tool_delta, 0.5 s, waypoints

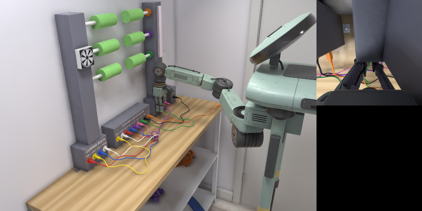R -7 692 1539, -1 100 5, 48 -4 88, 11. Base. Camera 753, -1 40 92, 100 3 0

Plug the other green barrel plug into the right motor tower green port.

R499500500500500500515 B500500500
